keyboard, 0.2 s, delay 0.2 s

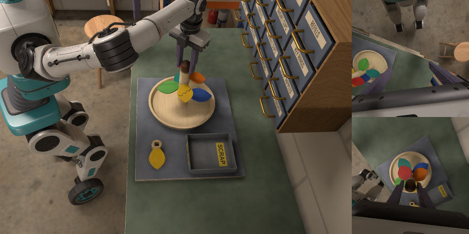R 73 722 728, 0 100 0, 81 0 -59, 44. L -151 659 981, 0 100 0, -54 0 84, 128. Camera 1762, 4 82 57, 100 -5 0

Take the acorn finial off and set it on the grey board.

R> e24
